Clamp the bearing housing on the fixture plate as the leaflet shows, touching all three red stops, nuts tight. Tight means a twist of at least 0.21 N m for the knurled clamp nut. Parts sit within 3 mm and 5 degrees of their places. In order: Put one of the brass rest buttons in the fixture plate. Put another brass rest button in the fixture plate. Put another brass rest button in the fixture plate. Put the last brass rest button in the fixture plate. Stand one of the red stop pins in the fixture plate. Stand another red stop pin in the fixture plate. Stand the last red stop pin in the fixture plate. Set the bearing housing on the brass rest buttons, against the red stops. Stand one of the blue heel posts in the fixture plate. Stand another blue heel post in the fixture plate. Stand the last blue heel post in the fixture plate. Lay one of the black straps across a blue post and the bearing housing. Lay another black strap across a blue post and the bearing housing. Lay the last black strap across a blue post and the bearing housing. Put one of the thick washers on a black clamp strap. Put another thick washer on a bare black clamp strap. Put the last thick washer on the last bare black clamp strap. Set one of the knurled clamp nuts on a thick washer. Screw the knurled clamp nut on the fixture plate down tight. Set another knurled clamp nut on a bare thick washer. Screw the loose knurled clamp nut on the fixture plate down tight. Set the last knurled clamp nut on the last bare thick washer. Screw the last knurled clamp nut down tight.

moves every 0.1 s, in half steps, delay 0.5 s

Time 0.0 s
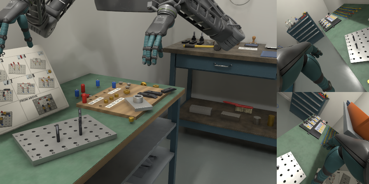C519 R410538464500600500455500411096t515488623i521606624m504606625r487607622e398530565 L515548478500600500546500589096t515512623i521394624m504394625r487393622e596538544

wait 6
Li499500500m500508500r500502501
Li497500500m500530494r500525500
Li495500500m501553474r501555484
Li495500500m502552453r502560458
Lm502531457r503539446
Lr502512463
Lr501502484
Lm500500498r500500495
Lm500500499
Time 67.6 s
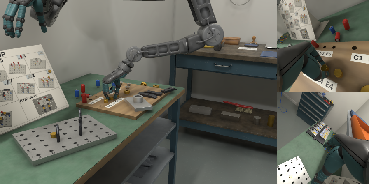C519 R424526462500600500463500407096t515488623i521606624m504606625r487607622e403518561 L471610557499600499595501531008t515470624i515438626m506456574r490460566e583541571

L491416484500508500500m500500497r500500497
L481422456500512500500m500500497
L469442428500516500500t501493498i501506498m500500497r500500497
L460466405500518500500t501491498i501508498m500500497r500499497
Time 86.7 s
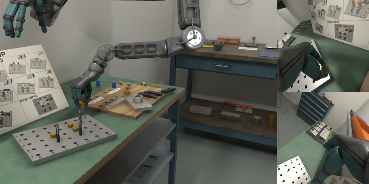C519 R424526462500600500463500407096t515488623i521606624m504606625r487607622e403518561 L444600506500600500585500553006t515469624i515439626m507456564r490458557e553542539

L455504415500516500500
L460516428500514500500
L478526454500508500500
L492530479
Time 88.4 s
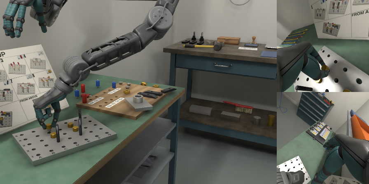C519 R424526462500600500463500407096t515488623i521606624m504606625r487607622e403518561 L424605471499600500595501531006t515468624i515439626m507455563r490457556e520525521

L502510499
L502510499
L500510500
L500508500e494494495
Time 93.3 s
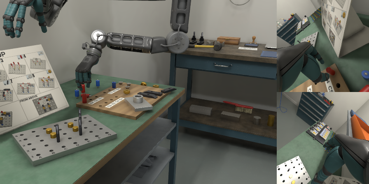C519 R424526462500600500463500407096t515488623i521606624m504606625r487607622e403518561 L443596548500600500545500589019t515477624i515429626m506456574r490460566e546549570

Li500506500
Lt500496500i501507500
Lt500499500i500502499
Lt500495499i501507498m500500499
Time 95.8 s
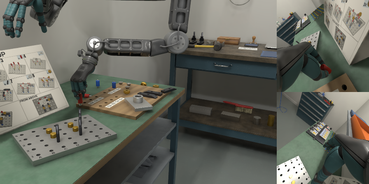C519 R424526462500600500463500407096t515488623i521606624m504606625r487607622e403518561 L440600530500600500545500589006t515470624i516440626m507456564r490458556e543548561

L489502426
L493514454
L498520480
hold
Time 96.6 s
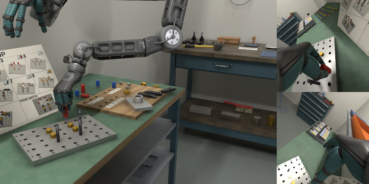C519 R423526462500600500463500407096t515488623i521606624m504606625r487607622e403518562 L434599492500600500546500589006t515470624i516440626m507456563r490458556e533542542

L503500495
L502502493
L501504496
L500508500
L500510500t502485495m500499499r500499500
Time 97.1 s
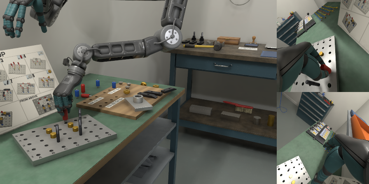C519 R424526462500600500463500407096t515488623i521606624m504606625r487607622e403518561 L434601492500600500546500589006t515470624i516440626m507456563r490458556e532542542

L500510500
L500508500
L500508500
L500510500
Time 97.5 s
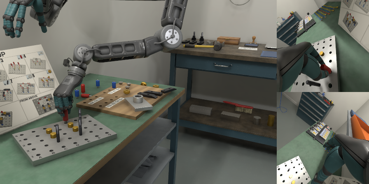C519 R424526462500600500463500407096t515488623i521606624m504606625r487607622e403518561 L434602491500600500546500589006t515470624i516440626m507456563r490458556e533542542

hold
hold
hold
Lt501489497i502511496
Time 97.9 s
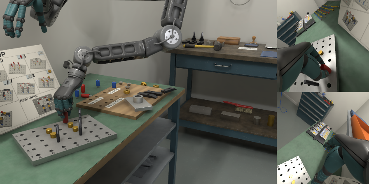C519 R424526462500600500463500407096t515488623i521606624m504606625r487607622e403518561 L434604491500600500546500589007t515469624i515440626m507455563r490457556e532542542

L500500500t500496499i500504499
L500498500t500501500i500499500
Lt500503500i500497500
L500498500t500505500i499495500
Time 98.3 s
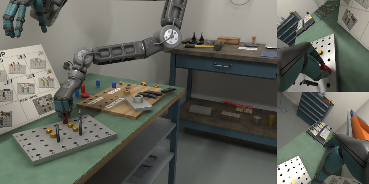C519 R424526462500600500463500407096t515488623i521606624m504606625r487607622e403518561 L434605491500600500546500589007t516469624i515440626m507455563r490457556e532542542

L500496500t500507500i499491500m500501505r500502504
L500482500t500503500i500494500m500501504r500503506
L499468504m500501508r500503507
L500454527500498500500m500500504r500501506
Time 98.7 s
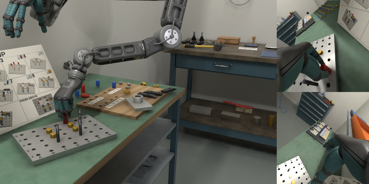C519 R424526462500600500463500407096t515488623i521606624m504606625r487607622e403518561 L434605491500600500546500589010t515472624i515438626m507455563r490457556e532542542

L502452556500494500500t500501500i500498500m499500506
L504470586500494500500m499501503
L505490605500494500500m500501503r500500501e518518547
L506500613500494500500m500500502
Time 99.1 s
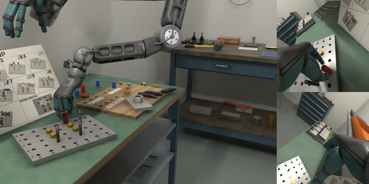C519 R424526462500600500463500407096t515488623i521606624m504606625r487607622e403518561 L434602491500600500546500589018t515477624i515431626m507456567r490460561e532542542

L506502613499494498500
L504502613499494498500
L504502613500492500500
L506502613500492500500e505506555
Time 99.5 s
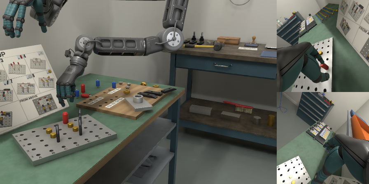C519 R424526462500600500463500407096t515488623i521606624m504606625r487607622e403518561 L435594504499600500543500590019t515477624i515429626m506457573r490460565e535544547

L506502613501494498500e504504551
L506500613499494498500e501502554
L504500613500494500500e498500542
L506502613500494500500e494498523
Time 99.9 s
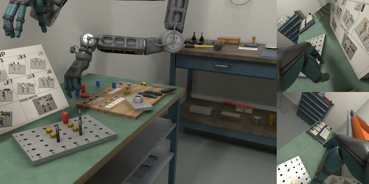C519 R423526462500600500463500407096t515488623i521606624m504606625r487607622e403518561 L436594527500600500538500592019t515477624i515429626m506457574r490460566e538547559

L506506607500494500500e487498504
L506520592502494499500e479498492
L504538572502494499500e475498484
L502546537e480498481
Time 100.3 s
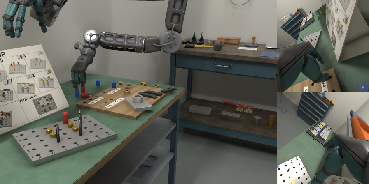C519 R423526462500600500463500407096t515488623i521606624m504606625r487607622e403518561 L438594551500600500533500594019t515477624i515429626m506457574r490460566e539549571

L501542512e487498485
L502524499
L500508500
hold
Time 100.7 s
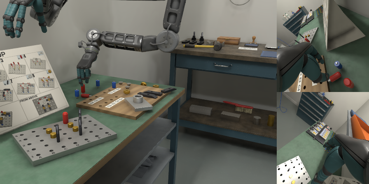C519 R423526462500600500463500407096t515488623i521606624m504606625r487607622e403518561 L439597572500600500529500596019t515477624i515429626m506457574r490460566e536548573

hold
L499510496499498498500
L498522492
L496532493
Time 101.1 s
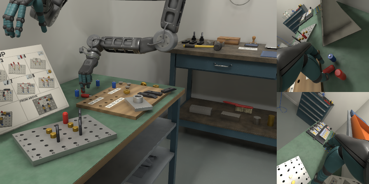C519 R424526462500600500463500407096t515488623i521606624m504606625r487607622e403518561 L439604575500600500528500596019t515477624i515429626m506457574r490460566e534548570

L498536494t500496500i500506499
L501530496500498500500
L499522498t500496500i500506500
L500510500t500496500i500504500
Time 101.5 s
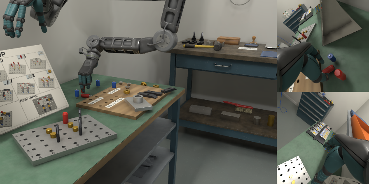C519 R424526462500600500463500407096t515488623i521606624m504606625r487607622e403518561 L439606575501600500527500596019t515477624i515429626m506457574r490460566e533548571

L500504500i500504500
Lt500497500i500505500
L500500500t500496500
Li500505500
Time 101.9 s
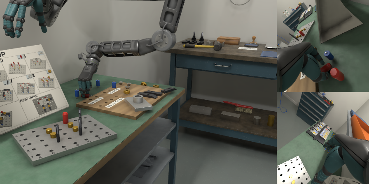C519 R424526462500600500463500407096t515488623i521606624m504606625r487607622e403518561 L438612574501600500526500596014t515474624i515433625m506457574r490460566e532547571

Lt500497499i500503499
L500498500t500492498i501509497m500500497r500499498
L501484498t501487496i502513495r500500497
L507468490500502500500t501486496m500500497
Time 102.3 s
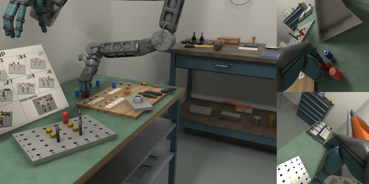C519 R424526462500600500463500407096t515488623i521606624m504606625r487607622e403518561 L438613574501600500526500596008t515471624i515438626m506457574r490460566e532547571

L523460471500510500500t501485496i502513496m500500497r500500497
L541462447500518500500m500500497r500500497e562506440
L556472428500524500500m500500497e578500425
L562484420500526500500i502514495m500500497r500500497e585492421
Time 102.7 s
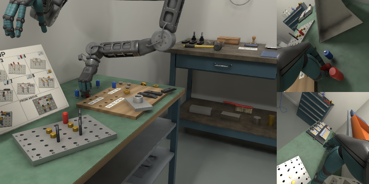C519 R424526462500600500463500407096t515488623i521606624m504606625r487607622e403518561 L438612574501600500526500596007t515470624i516440625m506456572r490460564e532547571

L563490417500526500500e588482423
L563490417500528500500m500500497r500499497e588474424
L565490417500528500500e587466427
L564494419500526500500m500500497e584460432
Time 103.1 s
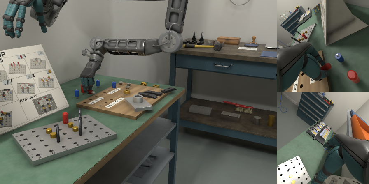C519 R424526462500600500463500407096t515488623i521606624m504606625r487607622e403518561 L444605566500600500535500594006t515469624i515439625m506456569r490460561e539548565

L559502425500524500500m500500497r500499499e573456442
L551514437500522500500
L532524460500514500500
L516530483m500499499r499499499
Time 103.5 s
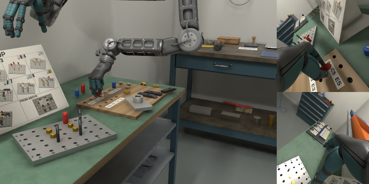C519 R423526462500600500463500407096t515488623i521606624m504606625r487607622e403518562 L458603549500600500553500585006t515469624i515440625m506456566r490459558e558545549

L503520497
L500508500
hold
hold
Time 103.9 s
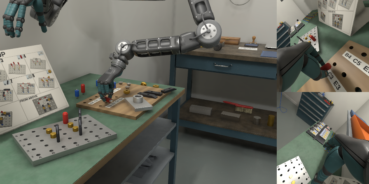C519 R424526462500600500463500407096t515488623i521606624m504606625r487607622e403518562 L470605534500600499567500574006t515469624i515440625m506456563r490458556e575535536

hold
L500500500
L500504500501498498500
L500506500
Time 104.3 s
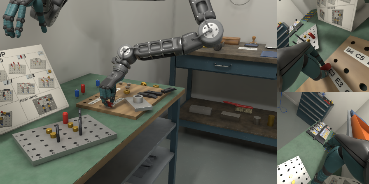C519 R424526462500600500463500407096t515488623i521606624m504606625r487607622e403518562 L470608534500600499567500574006t515469624i515440625m506455562r489457556e575536536

L500506500500500500500
L500506500
L500508500
L500508500
L500500500
hold
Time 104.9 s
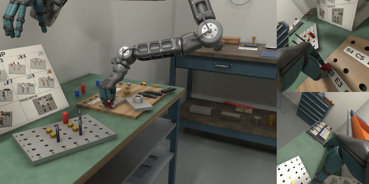C519 R423526462500600500463500407096t515488623i521606624m504606625r487607622e403518561 L470609534501600500567499575006t515469624i515440625m506455562r489457556e574536536

hold
hold
hold
Lt502486496
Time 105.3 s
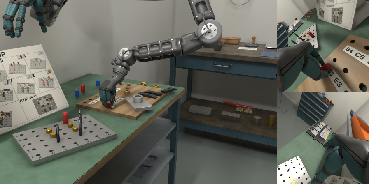C519 R424526462500600500463500407096t515488623i521606624m504606625r487607622e403518561 L470610534501600500567500574006t515469624i516440625m506455562r489457556e574536537

Li502512496
L500498500t501493498i501506498
L500496500t499500500i500499500
Lt500503500i500498500
Lt500505500i500496500
L500498500t500509500i499491500m500501503r500501503
L500498500t500506500m500501504r501502506
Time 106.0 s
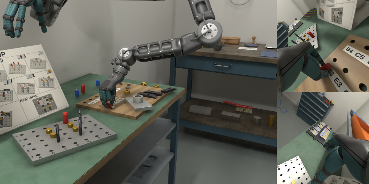C519 R424526462500600500463500407096t515488623i521606624m504606625r487607622e403518561 L470610534501600500567500574007t515469624i516440625m506455562r489457556e574536537

L499500502494500493500t500503500i500495500m500501508r501503507
L497504503484500482500m500501507r501501506
L492506507478500475500m500500503r500500504
L492504509476500474500m500500502r500500503
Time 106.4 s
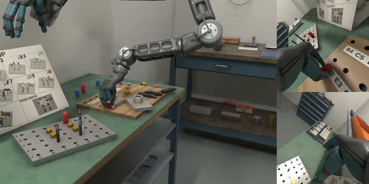C519 R424526462500600500463500407096t515488623i521606624m504606625r487607622e403518561 L470609534501600500567500574012t515473624i515436625m506455562r489457556e574536537

L493500506475500472500m500500502
L493500506475502472500
L493500506475502472500m500500502e443514510
L495502506475500472500m500500502
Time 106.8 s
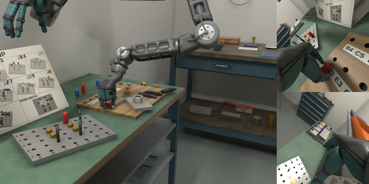C519 R423526462500600500463500407096t515488623i521606624m504606625r487607622e403518561 L470610534511599491567500574019t515477624i515429625m506457571r490460564e569539538

L493500504475500472500
L493502506476500474500
L493502506476502474500
L495502506475502472500
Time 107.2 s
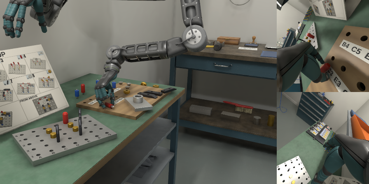C519 R423526462500600500463500407096t515488623i521606624m504606625r487607622e403518561 L469610535530592473567499574019t515477624i515429625m507457572r490460566e558542541

L495502506475500472500
L495504506476500474500
L497502505482500480500
L499500502491500490500
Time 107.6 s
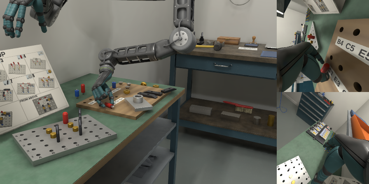C519 R424526462500600500463500407096t515488623i521606624m504606625r487607622e403518561 L469610535547578458567500574019t515477624i515429625m507457574r490460566e546545545

L500500500
hold
hold
L501504498
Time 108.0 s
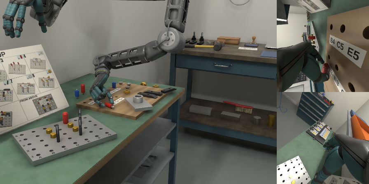C519 R423526462500600500463500407096t515488623i521606624m504606625r487607622e403518561 L468609536559560446567500574019t515477624i515429625m507457574r490460566e536545550

L507508494500504500500t500499500i499501500
L508510493t500495500i499505500
Li500505500
Lt500495500i500506500
Lt500496500i501506500
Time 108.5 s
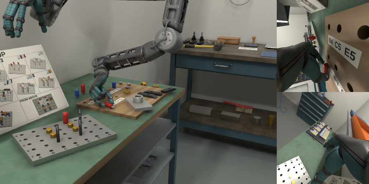C519 R424526462500600500463500407096t515488623i521606624m504606625r487607622e403518561 L468609536560559446567500574019t515477624i515429625m507457574r490460566e535545550

Lt500496500i500506500
Lt500496500i501506500
Lt500496500i500501500
Lt501496498i501505498
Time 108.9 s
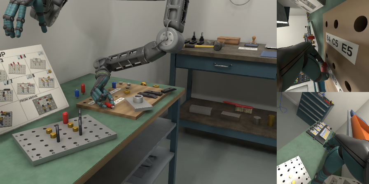C519 R424526462500600500463500407096t515488623i521606624m504606625r487607622e403518562 L470611535559559444569500573014t515474624i515433626m507457574r490460566e537545550

Lt501491497i502510496m500500498r500499498
Lt501486495i502516494m500500497r500500497
Li502514495m500500497
Li502513496m500500497r500500497
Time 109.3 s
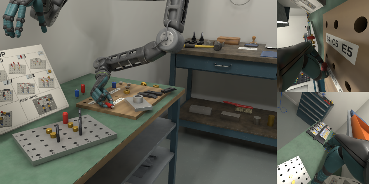C519 R424526462500600500463500407096t515488623i521606624m504606625r487607622e403518561 L469611535559559444569500573008t515470625i515438626m507457574r490460566e537545550

Lm500500497r500500497
Lm500500497
Lm500500497r500500497
L498488501e501496489
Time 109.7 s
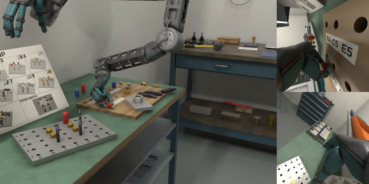C519 R424526462500600500463500407096t515488623i521606624m504606625r487607622e403518561 L469611535559559445569500573006t515469624i516440625m507457572r490459564e537545550

L498468499m500500497r500499497
L493450492499496504500e514498490
L489438484496490514500m500500497e519504507
L481438476494484523500r500499499e516508520
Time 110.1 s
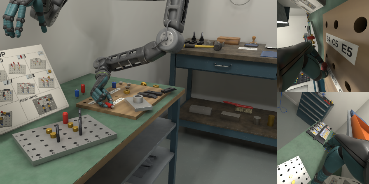C519 R424526462500600500463500407096t515488623i521606624m504606625r487607622e403518561 L469611535559559445569500573006t515469624i516439625m507456568r490460560e537545550

L476446467493482527500e504504515
L471456456492480529500m500499499r500499499e492500500
L465462452492480531500
L462470448495480533500
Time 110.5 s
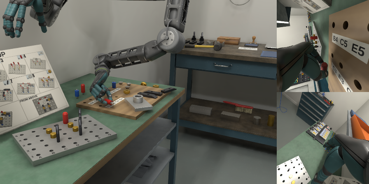C519 R424526462500600500463500407096t515488623i521606624m504606625r487607622e403518561 L469605534559559445568501573006t515469624i516439625m507456566r490459557e538545548

L462478448497480532500
L464486446497480532500
L462488447499480534500
L462490447499480534500
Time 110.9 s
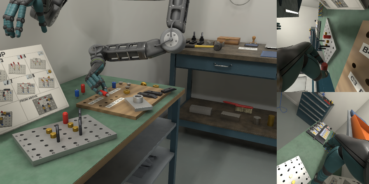C519 R424526462500600500463500407096t515488623i521606624m504606625r487607622e403518562 L464594528554568450556516581006t515469624i516439625m507456564r490458556e539545550

L463492444500482535500
L464492446502484535500e479490483
L464492446504484534500e478486475
L463492444504484534500e477486478
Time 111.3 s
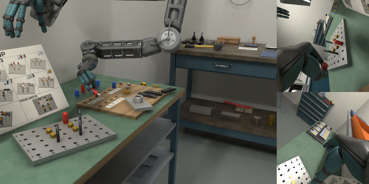C519 R424526462500600500463500407096t515488623i521606624m504606625r487607622e403518561 L455589516542579456536530588006t515469624i516439625m507455563r490458556e533544549

L463492444504484536500e481486478
L464492446506486536500e483482470
L464492446506488536500e486480465
L465492444506488536500e488478460
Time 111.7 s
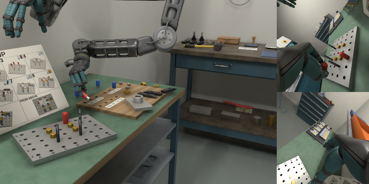C519 R424526462500600500463500407096t515488623i521606624m504606625r487607622e403518561 L447588506529587461518535592006t515469624i516439625m507455563r490458556e530543547

L465494445506488536500e490478459
L465494444509490537500t502487496r499499500e491480467
L465496445509492537500e491478469
L465502445509492537500e492480473
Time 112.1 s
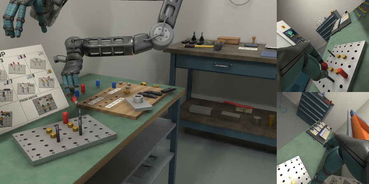C519 R424526462500600500463500407096t515488623i521606624m504606625r487607622e403518561 L439587495510594467498534594006t515469624i516439625m507455563r490458556e525540542

L465510445509494537500e489482476
L469522449511494537500e491482476
L472530454511496537500e489480478
L478544461511498537500e491482482
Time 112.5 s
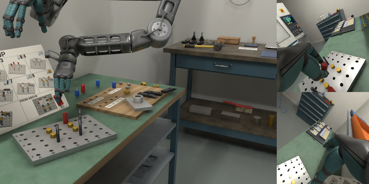C519 R424526462500600500463500407096t515488623i521606624m504606625r487607622e403518561 L430586483488595472482526595006t515469624i516439625m507455563r490457556e522535534

L483554471510498535500e489482484
L493556481507498523500e484484488
L497546490503500512500e477486494
L499530496e481490499
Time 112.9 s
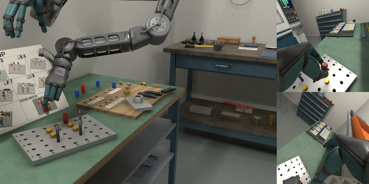C519 R424526462500600500463500407096t515488623i521606624m504606625r487607622e403518561 L422588472465591477472513595006t515469624i516439625m507455563r489457556e520531529

L499512498e490494501
Le498500501
hold
hold
